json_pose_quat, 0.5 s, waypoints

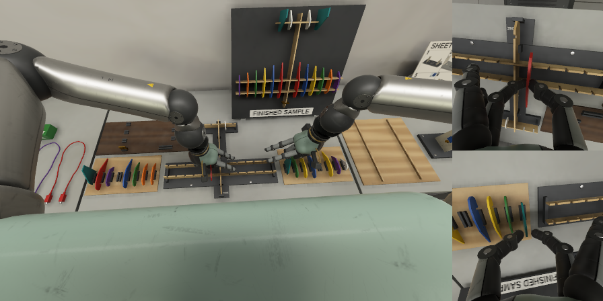R 371 -272 92, 0 14 -99, 0 99 14, 12, tips 0 -16 144, 23 102 129, 0 14 146, -23 100 131. L 356 39 83, 1 -14 -99, 1 99 -14, 0, tips 0 9 144, 23 -85 143, 0 -6 146, -23 -83 144. Base. Camera 117 -5 682, 45 -3 -89, -6 -100 0
{"right": {"position": [0.371, -0.272, 0.092], "rotation": [0.002, -0.001, -0.997, -0.072], "gripper": 0.012, "thumb": [0.000, -0.016, 0.144], "index": [0.023, 0.102, 0.129], "middle": [0.000, 0.014, 0.146], "ring": [-0.023, 0.100, 0.131]}, "left": {"position": [0.356, 0.039, 0.083], "rotation": [0.004, 0.002, 0.998, -0.069], "gripper": 0.000, "thumb": [0.000, 0.009, 0.144], "index": [0.023, -0.085, 0.143], "middle": [0.000, -0.006, 0.146], "ring": [-0.023, -0.083, 0.144]}, "base": [0.000, 0.000, 0.000]}

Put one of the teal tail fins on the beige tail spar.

{"right": {"position": [0.372, -0.271, 0.079], "rotation": [-0.002, -0.001, -0.998, -0.070], "thumb": [0.000, -0.015, 0.144], "index": [0.023, 0.102, 0.130], "middle": [0.000, 0.013, 0.147], "ring": [-0.023, 0.103, 0.128]}, "left": {"position": [0.355, 0.040, 0.070], "rotation": [-0.001, 0.002, 0.998, -0.069], "thumb": [0.000, -0.011, 0.133], "index": [0.023, -0.085, 0.142], "middle": [0.000, 0.025, 0.127], "ring": [-0.023, -0.088, 0.140]}}
